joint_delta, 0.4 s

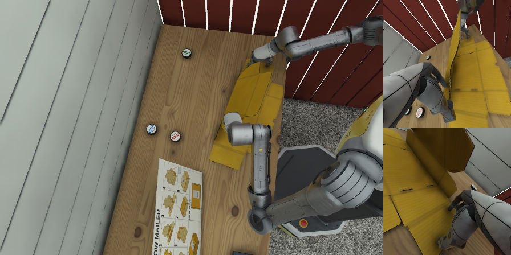R joints 27 44 -52 103 42 -49 11, 593 -177 17, 0 -1 -100, 71 70 0, 48, tips 12 8 133, 16 97 134, 6 47 80, -11 44 72. L joints 9 27 -18 139 35 -100 6, 459 202 160, -8 7 -99, -77 63 10, 23, tips 15 -22 122, 17 -76 122, 7 -47 80, -11 -43 72. Torso joints 799. Base. Camera 260 577 1388, 26 -21 -94, -76 -64 -7

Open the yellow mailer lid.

R492495499489495513497496t501503500i500498501m500500500r499500500 L511518445429550545387501t500501500i499496502m500500501r500500501 B500500500
